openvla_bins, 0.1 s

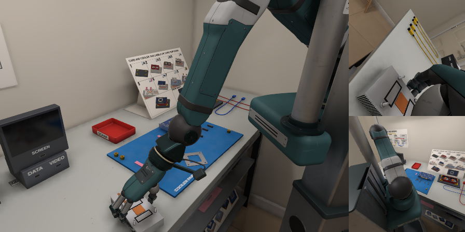R -93 230 572, -18 78 59, -78 25 -58, 64, tips 15 8 124, 21 86 126, 4 87 125. Base. Camera 478, 2 -90 -43

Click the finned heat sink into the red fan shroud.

128 122 125 128 128 128 130 128 128 128 128 128 128 128 128 128 128 128 128
